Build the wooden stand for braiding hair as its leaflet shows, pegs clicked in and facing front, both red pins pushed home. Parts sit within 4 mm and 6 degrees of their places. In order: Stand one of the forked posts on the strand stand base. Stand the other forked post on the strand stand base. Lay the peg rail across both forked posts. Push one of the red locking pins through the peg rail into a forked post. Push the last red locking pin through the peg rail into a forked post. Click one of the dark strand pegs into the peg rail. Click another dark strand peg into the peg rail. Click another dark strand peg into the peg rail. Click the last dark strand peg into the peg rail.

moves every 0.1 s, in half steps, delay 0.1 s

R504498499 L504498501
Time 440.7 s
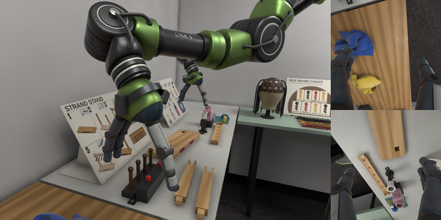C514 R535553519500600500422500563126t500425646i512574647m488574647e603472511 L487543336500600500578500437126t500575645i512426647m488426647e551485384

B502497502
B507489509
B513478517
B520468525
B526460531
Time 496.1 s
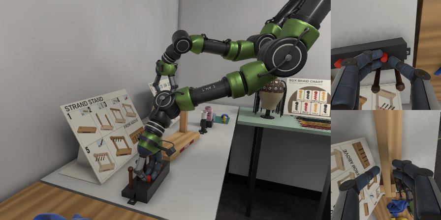C514 R499539482500600500586500449023t500480646i512520647m488520647e600484487 L486590402493600505441500419010t500513642i512486645m488485644e577495400

Rt500505500i500495500m500495500 Lt500503501m500497501
Rt500505500i500495500m500495500
Rt500501500i500495500m500495500
Rt500506497i500496498m500496498 Lt500496500i500504500m500504500
Rt500516492i500489495m500489495
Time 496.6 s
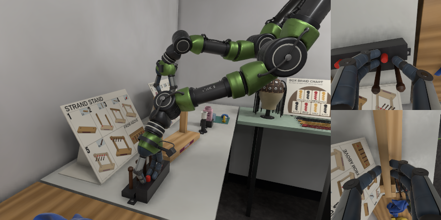C514 R499539482500600500586500449013t500484646i512514647m488514647e600484487 L486590402493600505441500419023t500521645i512481646m488480646e577495400

Rt500524487i500483492m500483492 Lt500496500i500504500m500505500
Rt500524487i500481491m500481491 Lt500496500i500504500m500505500
Rt500523488 Lt500496500i500504500m500505500
Lt500496500i500504500m500505500
Lt500496500i500504500m500505500
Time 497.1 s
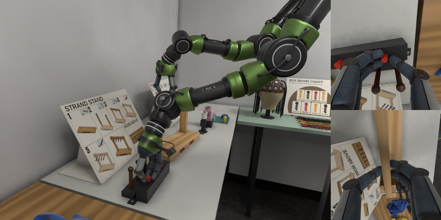C514 R499539482500600500586500449010t500487644i512514646m488514646e600484487 L486590402493600505441500419009t500514645i512487646m488488647e577495400

Lt500496500i500499500m500505500
Lt500499500i500501500m500501500
Lt500496498i500503499m500503498
Lt500493497i500507498m500506497
Lt500495497i500505498m500505497
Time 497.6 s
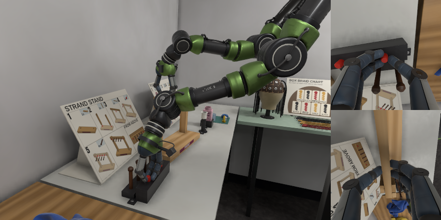C514 R499539482500600500586500449010t500487644i512514646m488514646e600484487 L486590402493600505441500419006t500512645i512488646m488490647e577495400

Lt500495498i500506498m500505498
hold
hold
R504500501 L502492501
L502486501
R504502501 L502474501
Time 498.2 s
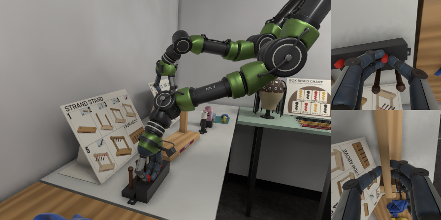C514 R499539482500600500586500449010t500487644i512514646m488514646e600484487 L486589402493600505441500419004t500511645i512489646m488491646e577495400

L502462501
L502450501
L502440501
L504436501
L503432503500498500500
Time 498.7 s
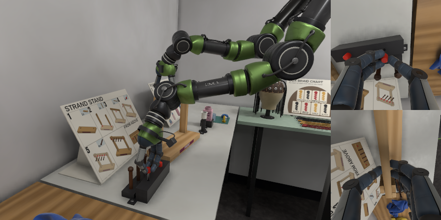C514 R499539482500600500586500449010t500487644i512514646m488514646e600484487 L486581402493600505441500419004t500511645i512489646m488491646e581497400

L507434506504496499500
L509438511511490497500
L515450519522480496500
L523462527535470493500
L531478538546460490500
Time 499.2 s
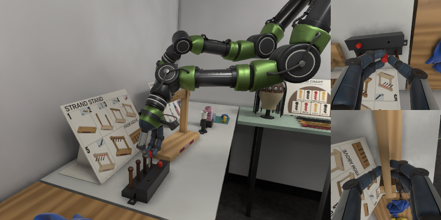C514 R499539482500600500586500449010t500487644i512514646m488514646e600484487 L487569404493599512447507415004t500511645i512489646m488491646e585498399

L534486547555452489500t500494498
L537492554562446486500t500493498i500506498
L538492557564444487500t500492497i500507497m500505498
L540492557565444485500
Rt500522489i500481491m500481491 L537490558565444483500i500508497
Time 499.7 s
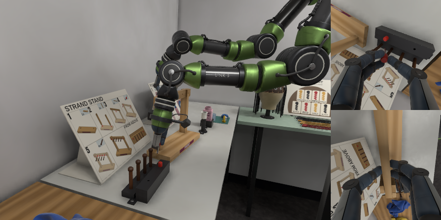C514 R499539482500600500586500449010t500487644i512514646m488514646e600484487 L494566415490587548481546413004t500511645i512489646m488491646e589500396

L537488558565444483500
L537488558564444481500
L537486558564444481500
L537484558564446479500
L537482558564446479500
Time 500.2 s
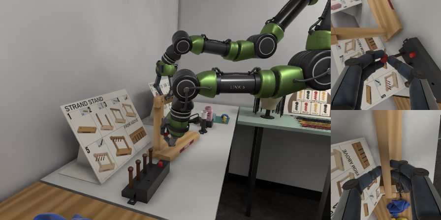C514 R499539482500600500586500449010t500487644i512513646m488513646e600484487 L501564428473560575520580443004t500511645i512489646m488491646e597502394

L537482558563446476500
L537480558563446476500
L538476557563446474500
L537474554564448472500
L537472554564448472500
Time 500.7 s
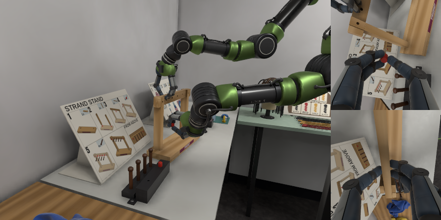C514 R499539482500600500586500449010t500487644i512513646m488513646e600484487 L509558441447528580549587502004t500511645i512489646m488491646e613504394

L535470552565450471500
L535468552563450470500
L532464549563450468500
L528462547564452466500
L522460546562456466500
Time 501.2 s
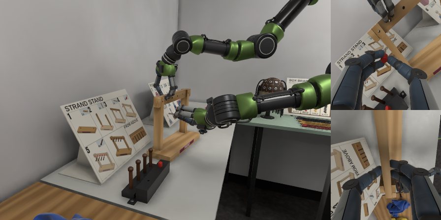C514 R499539482500600500586500449010t500487644i512513646m488513646e600484487 L514552450426511566555565552004t500511645i512489646m488491646e624504393

L517460544557460468500
L507466540547466474500
L496472534535474479500
L490482526523484486500
L488488520512492493500t500496498i500506497m500503499
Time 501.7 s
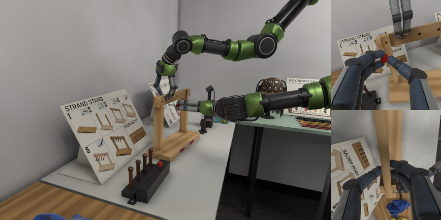C514 R499539482500600500586500449010t500487644i512513646m488513646e599484487 L514544459412508547547529584004t500511645i512489646m488491646e630503389

hold
hold
Li500506498
hold
hold
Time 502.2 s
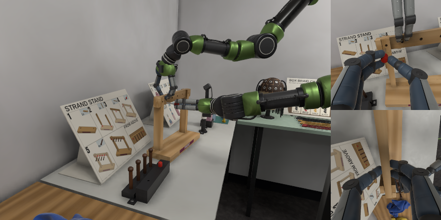C514 R499539482500600500586500449010t500487644i512514646m488513646e600484487 L513544460411508546546526585004t500511645i512489646m488491646e629503389

L497498503
L492498506499502502500
L487498509501504502500
L487498511
L488500511500504500500
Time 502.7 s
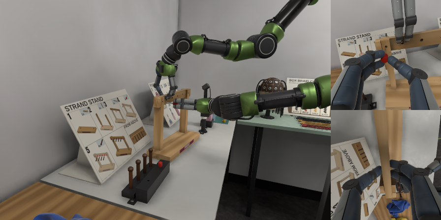C514 R499539482500600500586500449010t500487644i512514646m488513646e600484487 L512544461412507547547526584004t500511645i512489646m488491646e628504389

L491498508500502500500
Rt500521490 L496498505
hold
hold
L499498504
L494498507
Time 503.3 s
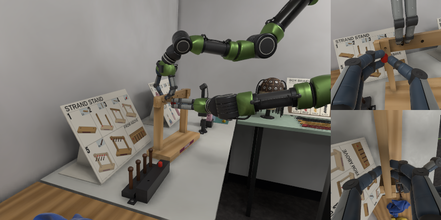C514 R499539482500600500586500449010t500487644i512513646m488513646e600484487 L510544462412507548548526584004t500511645i512489646m488491646e625504390

L490498507
L489500509
L492498506
hold
hold
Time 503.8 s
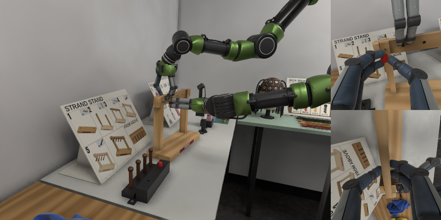C514 R499539482500600500586500449010t500487644i512513646m488513646e600484487 L508544464412507548548526584004t500511645i512489646m488491646e623504391

hold
L494500507
L487500511
L479500515
L477498516
L474498518
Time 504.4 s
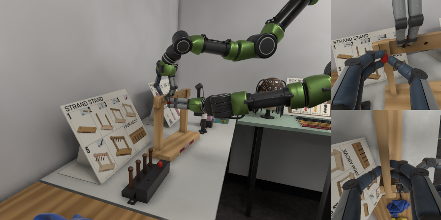C514 R499539482500600500586500449010t500487644i512513646m488513646e600484487 L505544465412507548548526584004t500511645i512489646m488491646e619504393

L477498516
L479498515
R504500499 L484498512
hold
hold
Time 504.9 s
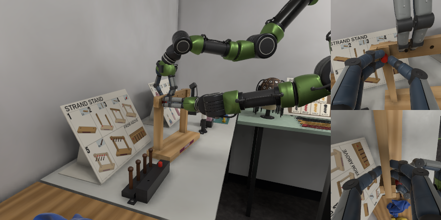C514 R499539482500600500586500449010t500486645i512513646m488513646e600484487 L500544468412507548548526584004t500511645i512489646m488491646e615504395

R504500499 L502498501t500494498i500507497
R502500501 L504498499i500508497m500504499
Lt500493498m500505499
hold
Lt500495499i500506498m500502500
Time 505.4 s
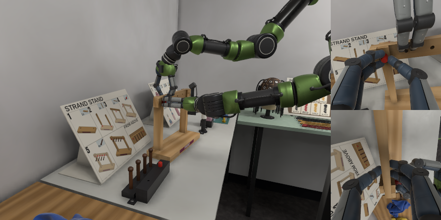C514 R499539482500600500586500449010t500486645i512513646m488513646e599484487 L500544468412507548548526584004t500511645i512489646m488491646e615504395

Lm500502499
Lt500495498
hold
Rt500511496i500490496m500490496 Lt500498499i500503499m500502500
R504498501500502500500t500499500i500499500m500499500 L502498501498500501500t500500501i500501500m500500501
Rt500499500i500501500m500501500 Lt500502500i500498500m500499500
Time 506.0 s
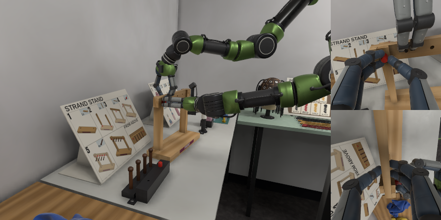C514 R499539482500600500586500449011t500486645i512513646m488513646e599484487 L500544468412507548548526584005t500511645i512489646m488490647e615504395

R504500501500500500500t500498500i500503500m500503500 L502498501500500500500t500503500i500497500m500497500
R502498501t500498500i500504500m500504500 L504498501t500504500i500496500m500495500
R502496501t500492500i500509500m500509500 L506498500t500508500i500492500m500489500
R502488501t500482500i500516501m500516501 L512498495t500515500i500481500m500483500
R504476501t500485500 L522498490498502501500t500515500m500483500
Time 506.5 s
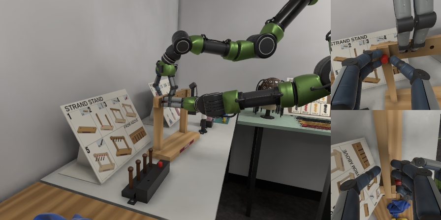C514 R499539482500600500586500449030t500476645i512523646m488522646e599484487 L501544468412507548548526584024t500521646i512480647m488481647e616504394

R509462511t500491500i500510500m500510500 L529502479493506504500i500489500m500489500
R518448526 L537512471483512508500
R532442549 L535520464471520515500
R545442575m500501500 L529532458459530521500
R561454600499500498500 L516540457447538526500
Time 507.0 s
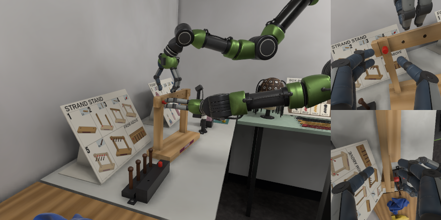C514 R502530487500600500586501449048t500467645i512532646m488532646e601486489 L507546463416508554552538576045t500531646i512469647m488470647e620504393

R572472618 L506544456440544527500
R576490621 L499546458436548528500
R572504614500500500500 L495546459435550525500
R559512592 L491542460435552523500
R544514566502500501500 L486540461434552521500
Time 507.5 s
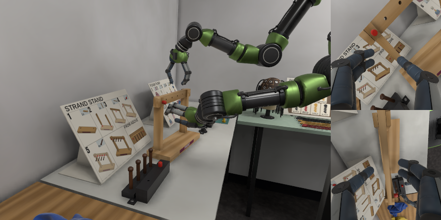C514 R516527512500600500586500449049t500467645i512532646m488532646e615494499 L508557454437522575559576527045t500532646i512469647m488470647e614504394

R528512539 L484536460434552521500
R515506521 L482534462434554519500
L480530461433554516500
L480528461433554516500
L482526462434554514500
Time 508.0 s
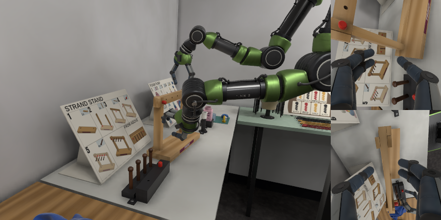C514 R520528517500600500586500449049t500467645i512532646m488532646e618496500 L504565445463552577546582467045t500532646i512469647m488470647e601503396

L482524462434556514500
L482524460434556512500
L482522460432556512500
L482522460432554512500
L482522462432554512500
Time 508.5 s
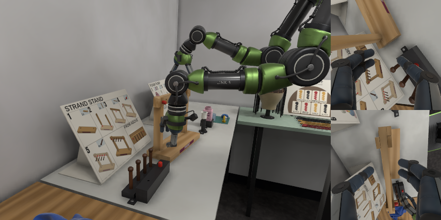C514 R520528517500600500586500449049t500467645i512532646m488532646e618496500 L501571436484582555516558420045t500532646i512469647m488470647e590500400

L483524464433556510500
L481526463435556511500
L483526466437554509500
L483528470443548509500
L486522477454540508500
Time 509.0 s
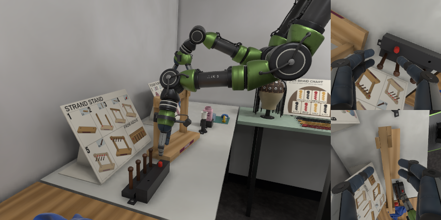C514 R520528517500600500586500449049t500467645i512532646m488532646e618496500 L497577428493598518477516404045t500532646i512469647m488470647e584497406

L490518483467530505500
L494510490478520504500
hold
hold
hold
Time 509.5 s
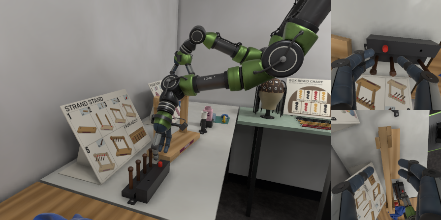C514 R520528517500600500586500449049t500467645i512532646m488532646e618496500 L495580425492600503463500407045t500532646i512469647m488470647e582496408

hold
hold
hold
R501500498 L502500499
L503500497
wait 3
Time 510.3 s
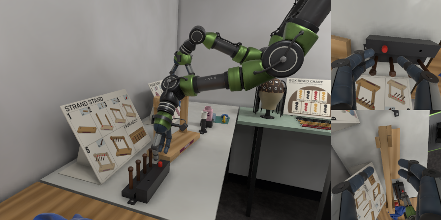C514 R519528517500600500586500449049t500467645i512532646m488532646e618496500 L495580425492600503463500407045t500532646i512469647m488470647e582496408

R502506499t500504500i500496500m500496500 L502506501t500495500i500504500m500505500
R502514499t500505500i500495500m500495500 L502514501t500494500i500505500m500506500
R502528499t500505500 L504526499i500505500m500506500
R502536501t500505500i500495500m500495500 L504534499500498500500t500494500i500505500m500506500
R502540501t500505500i500495500m500495500 L502538499t500494500i500505500m500506500
R504536501t500505500i500495500m500495500 L502534499t500494500i500505500m500506500
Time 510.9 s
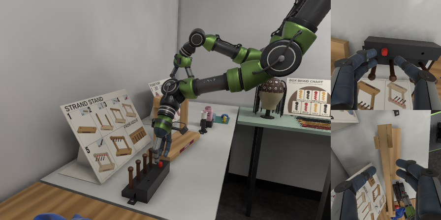C514 R519533517500600500586500449037t500473645i512527646m488527646e619496500 L495585425492600503464500407031t500524646i512475646m488477647e580495409

R504528501t500505500i500495500m500495500 L502526499t500494500i500505500m500506500
R504518499t500505500i500495500m500495500 L502516501t500494500i500505500m500506500
R502510499t500505500i500495500m500495500 L502508501t500494500i500505500m500506500
Rt500505500i500495500m500495500 Lt500494500i500505500m500506500
Rt500505500i500495500m500495500 Lt500494500i500505500m500506500
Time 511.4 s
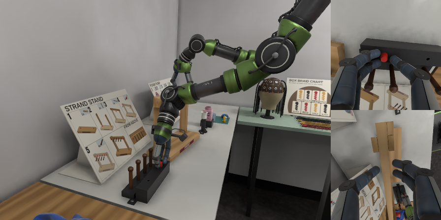C514 R519538517500600500586500449022t500481645i512519646m488519646e620497500 L495590425492600503464500407014t500515646i512482646m488486647e577494410

Rt500505500i500495500m500495500 Lt500494499i500505500m500506499
Rt500505500i500495500m500495500 Lt500494499i500505500m500506499
Rt500501500i500495500m500495500 Lt500498499i500501500m500502499
Rt500505498i500497499m500497499 Lt500496498i500503498m500503498
Rt500514493i500490495m500490495 Lt500492496i500506497m500505497
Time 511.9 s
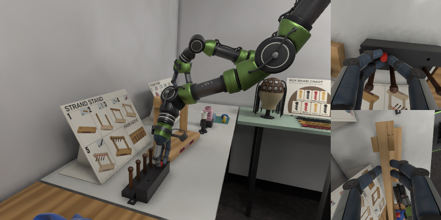C514 R519538517500600500586500449013t500484646i512515647m488515647e620497500 L495590425492600503464500407005t500510646i512485647m488491647e577494410

Rt500523488i500484492m500484492 Lt500491496i500507497m500506497
Rt500524487i500482491m500482491
Rt500523488i500482492m500482492 Li500507498m500504499
Rt500522489
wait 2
R502500501 L502492501
L502486501
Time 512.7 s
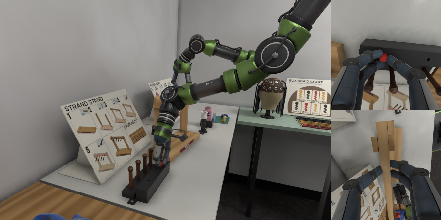C514 R519538517500600500586500449010t500487644i512514646m488514646e620497500 L495590425492600503464500407003t500509645i512486646m488493646e577494410

L502472501
L502460501
L502448499i500508497
L502438499
L502432499
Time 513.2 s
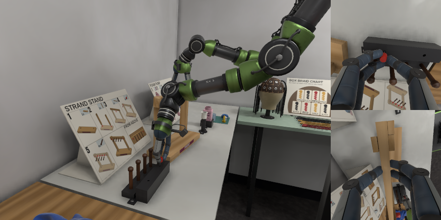C514 R519539517500600500586500449010t500487644i512514646m488514646e620497500 L495584425492600503464500407003t500509645i512486646m488493646e580495409

L503430503
L515434515503498505500
L524442532507494510500
R504500501 L543456560514488523500
L558470587522484533500
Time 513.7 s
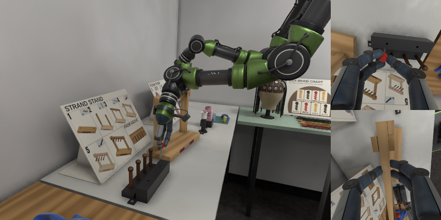C514 R519539517500600500586500449010t500487644i512514646m488514646e620497500 L497570428488599505466501406003t500509645i512486646m488493646e590499407

L575482615529480544500
L583488634537478552500
L588488644542478556500
L589484646548480559500
L592478645552482558500
